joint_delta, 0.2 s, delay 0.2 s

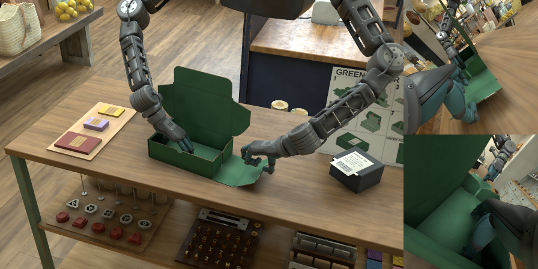R joints 58 28 -95 70 -69 41 107, 493 -53 854, -1 3 -100, -7 100 3, 96, tips 13 -12 123, 21 101 125, 4 97 124, -12 102 122. L joints 29 52 -57 84 112 -53 -88, 453 223 885, 2 -21 -98, -6 98 -21, 29, tips 15 -17 106, 16 -78 108, 6 -44 74, -10 -40 66. Torso joints 510. Base. Camera 1488 665 1776, -70 -44 -57, -53 85 1

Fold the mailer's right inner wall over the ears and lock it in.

R491495497489501500494496t502506502i500500500m500503501r500500500 L486476500427530489424501t500502501i500500500m500500500r500500500 B500500500
